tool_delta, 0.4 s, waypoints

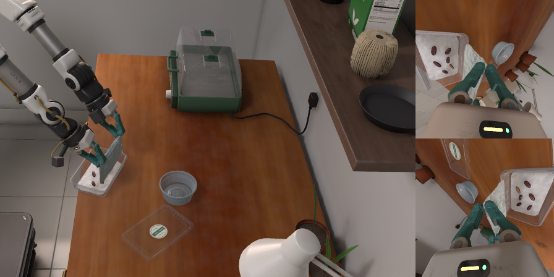R -199 1006 1051, 63 78 -3, -76 62 21, 1. L -163 1007 1175, 58 78 -23, 76 -62 -21, 1. Camera 1141, 6 65 76, 100 -9 0

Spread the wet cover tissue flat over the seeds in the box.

R500500500500500500499 L500500500500500500499
